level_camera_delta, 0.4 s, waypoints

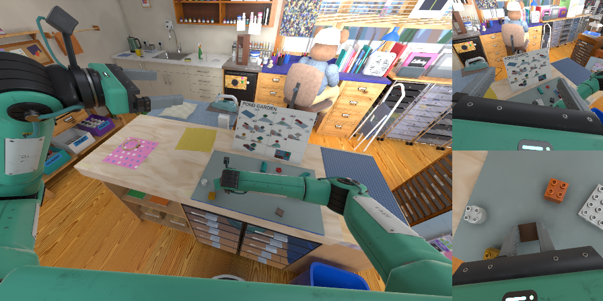R -11 663 432, -13 87 48, 96 -1 27, 31. L -145 145 356, 69 26 68, 66 17 -73, 110. Base. Camera 696, 0 70 71, 100 0 0

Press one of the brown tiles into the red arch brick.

R637463483500450500469 L502500500500500500500 B500500500
